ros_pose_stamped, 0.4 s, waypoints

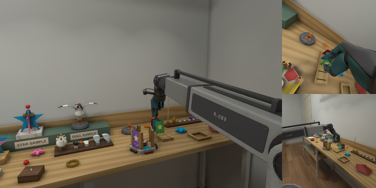R 767 -217 941, 0 -1 -100, 88 -47 0, 16, tips 15 32 121, 24 63 123, 7 63 123, -8 31 78, -18 33 70. Base. Camera -6 426 1216, 81 -57 -15, -58 -81 -2
pose: {position: {x: 0.7674, y: -0.2175, z: 0.9410}, orientation: {x: 0.858, y: 0.514, z: -0.002, w: 0.002}}
gripper: {position: 0.0157}
thumb: {thumb_x: 0.0148, thumb_y: 0.0322, thumb_z: 0.1215}
index: {index_x: 0.0240, index_y: 0.0630, index_z: 0.1229}
middle: {middle_x: 0.0068, middle_y: 0.0628, middle_z: 0.1227}
ring: {ring_x: -0.0084, ring_y: 0.0312, ring_z: 0.0782}
little: {little_x: -0.0183, little_y: 0.0328, little_z: 0.0697}
base: {forward: 0.0000, left: 0.0000, turn_left: 0.000}

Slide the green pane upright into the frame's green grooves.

pose: {position: {x: 0.7840, y: -0.2697, z: 0.9216}, orientation: {x: 0.781, y: 0.625, z: -0.002, w: 0.002}}
gripper: {position: 0.0155}
thumb: {thumb_x: 0.0149, thumb_y: 0.0322, thumb_z: 0.1215}
index: {index_x: 0.0240, index_y: 0.0632, index_z: 0.1228}
middle: {middle_x: 0.0068, middle_y: 0.0625, middle_z: 0.1227}
ring: {ring_x: -0.0084, ring_y: 0.0313, ring_z: 0.0777}
little: {little_x: -0.0181, little_y: 0.0326, little_z: 0.0692}
base: {forward: -0.0002, left: 0.0002, turn_left: 0.000}
